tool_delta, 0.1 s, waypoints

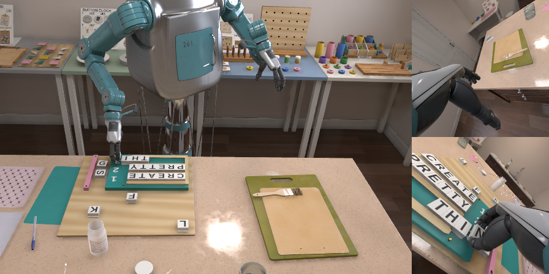R -303 900 1246, 0 100 0, 6 0 -100, 33, tips 15 22 125, 21 69 125, 4 71 125. L 291 670 1473, 0 100 0, -67 0 74, 96, tips 15 12 123, 21 -106 124, 4 -106 125. Base. Camera 960, 3 54 84, 100 -5 0

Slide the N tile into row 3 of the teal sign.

R500500507500500502486t500506499i500497499m500498499 B500500500
